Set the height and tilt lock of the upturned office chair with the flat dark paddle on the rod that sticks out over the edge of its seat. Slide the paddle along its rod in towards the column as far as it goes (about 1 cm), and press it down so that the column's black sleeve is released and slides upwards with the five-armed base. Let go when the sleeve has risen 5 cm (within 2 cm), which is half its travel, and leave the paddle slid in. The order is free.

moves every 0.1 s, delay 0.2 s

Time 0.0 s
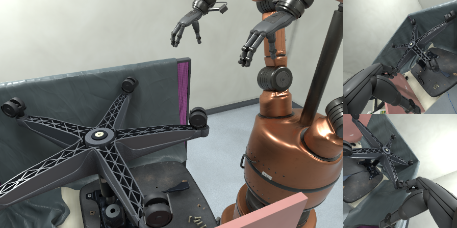C530 R518564489500600500408500461080t513490603i518589604m503590605r489590602e606533536 L558551408501600500591500540081t513510603i518411604m503411605r489410602e652532409

hold
Rt506503501i500503499m500501500
Rt531522501i501508497m500508499r500503499
Rt549548489i503521488m500519496r499511496
Rt543570472i504527481m500530487r497524487
Rt511576460i504523481m500529483r496526483
Rt490555468i502514486m500516489
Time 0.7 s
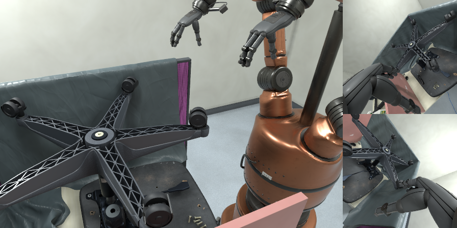C530 R518564489500600500408500461072t552518601i519602598m503603603r489597600e606533536 L558551408501600500591500540081t513510603i518411604m503411605r489410602e652532409

Rt483530482i501503497m501508493r499507493
Rt488510495i499499501
Rt494496504i494479516m500481512r500491508
Rt493482510i492451523m499440514r502457517
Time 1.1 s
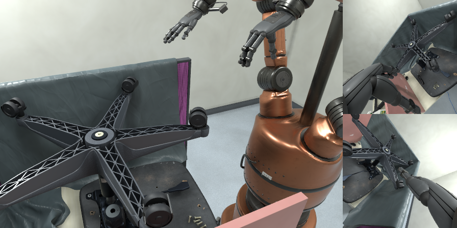C530 R518564489500600500408500461025t553584564i522618585m504625589r486618585e606533536 L558551408501600500591500540081t513510603i518411604m503411605r489410602e652532409

Rt485470510i494433517m501416487r505424498
Rt475462501i497446506m502433463r506427465
Rt477469495i500468498r503457456
Rt484480494r501488472
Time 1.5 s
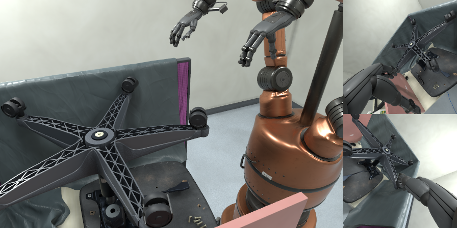C530 R518564489500600500408500461000t539564574i514564608m503553594r490559597e606533536 L558551408501600500591500540081t513510603i518411604m503411605r489410602e652532409

Rt491490497i500495499m500498494
Rt496495498i500496499m500500496r500500496
Ri500496499m500500497 Lt506497501i500497499m500499500
Rt499499499 Lt531478501i501492497m500492499r500497499
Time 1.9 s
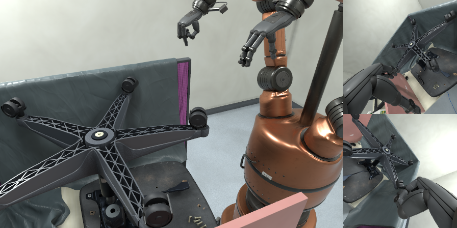C530 R518564489500600500408500461000t519539568i514543605m505536565r491533559e606533536 L558551408501600500591500540081t513510603i518411604m503411605r489410602e652532409

Lt549452489i503479488m500481496r499490496
Lt543430472i504473481m500470487r497477487
Lt511424460i504477481m500471483r496474483
Lt490445468i502486486m500484489r497483488
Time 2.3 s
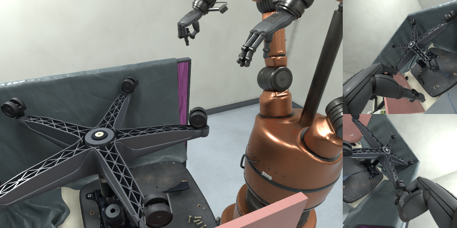C530 R518564489500600500408500461000t518537567i514540605m505537562r491533556e606533536 L558551408501600500591500540072t552482601i519398598m503397603r489404600e652532409

Lt483470482i501495494m500492493r498492493
Lt488489494m500495495r499495495
Lt492495498
R500504498500499500500 L497501500
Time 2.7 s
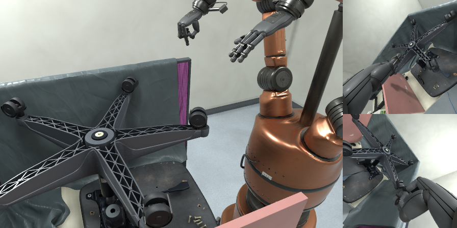C530 R518564489500600500408500461000t518537567i514540605m505537562r491533556e606533536 L558551408501600500591500540026t553416564i522382584m503375589r485382585e652532409

R500510494500497500500 L491502500500501500500
R500518490500495500500 L485505499
R499524487500493500500 L480507499500502501500
R499531483500491500500 L474509499500503502500
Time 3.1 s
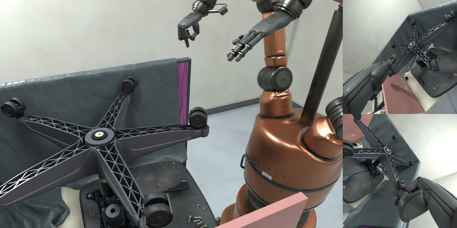C530 R518567488500600500409500458000t518537567i514540605m505537562r491533556e606533536 L556552408501600500592500540024t547413563i522382585m503371586r485379582e649533409

R499537480500489500500 L470512499500504502500
R498541479500488500500 L467514499499505502500
R498541478500487500500 L467515499499505502500
R498541478500487500500 L469517499500506502500
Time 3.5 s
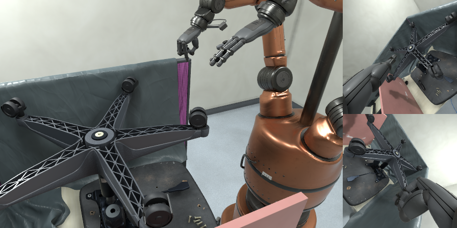C530 R517582480500600500416500445000t518537567i514540605m505537562r491533556e602534535 L544557407498600500594502535024t547413563i522382585m503371585r485379582e640533409

R499540478499488500500 L470517499500506502500
R499541479499488500500 L470518499499506503500
R499541480500489500500 L471519499499506503500
R499541479500491500500 L471520499500506502500
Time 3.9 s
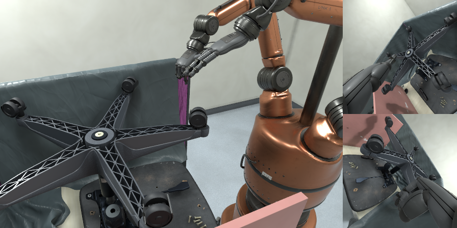C530 R517600470500600500428500430000t518537567i514540605m505537562r491533556e592535531 L530564407496600499596504526024t547413563i522382585m503371585r485378582e630536409

R500540478500493501500 L471520500500506502500
R500540478499495501500 L472521499500506503500
R501541479497498502500 L473521499500507503500
R502541480495500504500 L473522499500506502500
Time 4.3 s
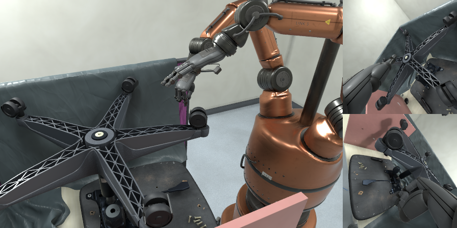C530 R516619461500600500438500422000t518537567i514540605m505537562r491533556e580539526 L517573406492600499598508517024t547413563i522382585m503371585r485378582e620540407

R503540480494501505500 L473523499499506502500
R503541480492504505500 L473523499499505503500
R504542479491505506500 L474523499500505502500
R506541479491506508500 L474524500500505502500
